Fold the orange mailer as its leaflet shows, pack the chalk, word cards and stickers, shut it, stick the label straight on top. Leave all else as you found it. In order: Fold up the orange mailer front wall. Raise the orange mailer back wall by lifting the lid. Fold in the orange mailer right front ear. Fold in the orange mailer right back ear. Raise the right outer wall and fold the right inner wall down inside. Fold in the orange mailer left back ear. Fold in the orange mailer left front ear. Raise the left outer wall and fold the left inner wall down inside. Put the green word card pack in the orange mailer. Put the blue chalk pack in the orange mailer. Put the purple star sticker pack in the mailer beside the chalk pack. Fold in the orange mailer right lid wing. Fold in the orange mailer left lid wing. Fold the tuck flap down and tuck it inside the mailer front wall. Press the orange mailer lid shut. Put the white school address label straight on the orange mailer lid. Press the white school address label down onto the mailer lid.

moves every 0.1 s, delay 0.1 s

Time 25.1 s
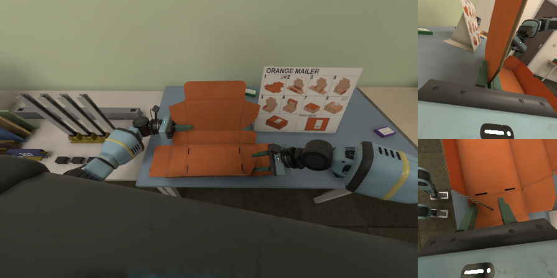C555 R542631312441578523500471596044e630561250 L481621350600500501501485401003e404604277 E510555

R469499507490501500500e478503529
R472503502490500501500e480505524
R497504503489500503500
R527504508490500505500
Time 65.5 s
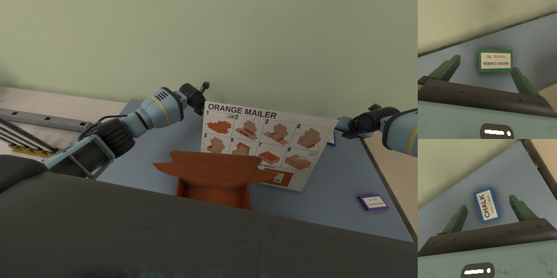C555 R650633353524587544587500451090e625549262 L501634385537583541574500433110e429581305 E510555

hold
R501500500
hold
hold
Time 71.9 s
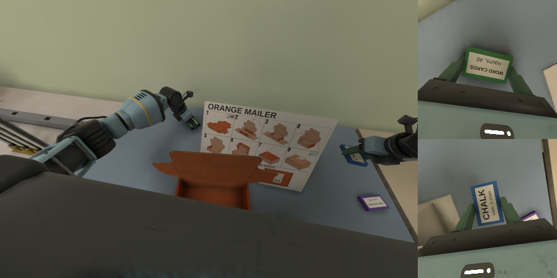C555 R631614313509594534597500474055e642539222 L474645378527594521563500422090e416580303 E510555

hold
L491480496500502500500
L479461491500505500500
L464456484501510500500e454480492
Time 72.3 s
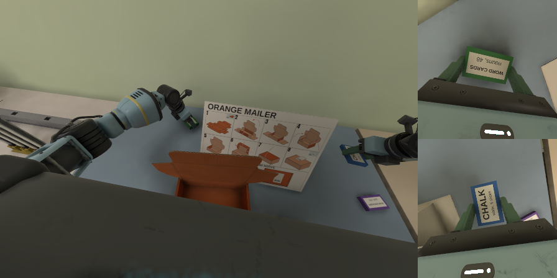C555 R631614313509594533597500474055e642539222 L471639376527594521561500421089e413579303 E510555

L454464477500515500500e449481485
L450468475500517500500e450482481
L449469475499517500500
L449469475499518500500
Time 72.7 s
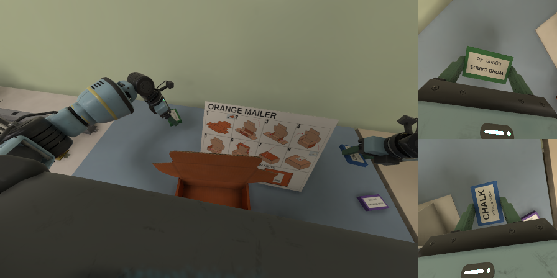C555 R631614313509594533597500474055e642539222 L452625367531594515544501410089e393572297 E510555

L452470476500517500500
L470481484500511500500
L489493494
hold
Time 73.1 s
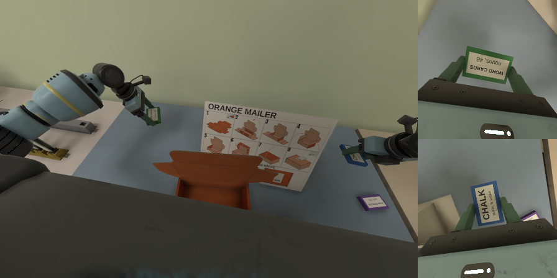C555 R631614313509594534597500474055e642539222 L437615359533594509526500403089e379565288 E510555

hold
hold
B494499501
B483497504
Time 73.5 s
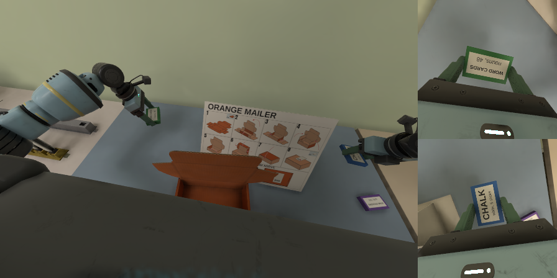C555 R631614313509594533597500474055e642539222 L436615359533594509526500403089e378565288 E510555

B471494507
B460491509
B451490511
B444488513
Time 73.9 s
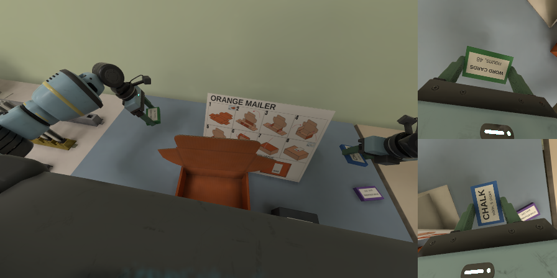C555 R631614313509594533597500474055e642539224 L436615359533594509526500403089e379565291 E510555

B439487515
B437486515
B437487515
B438487514
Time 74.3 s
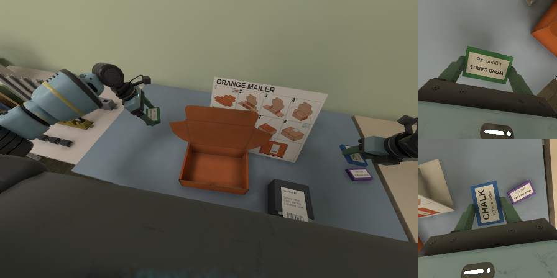C555 R631614313509594534597500474055e642539225 L436615359533594509526500403089e379565293 E510555

B443488513
B450489512
B459491510
B469493508
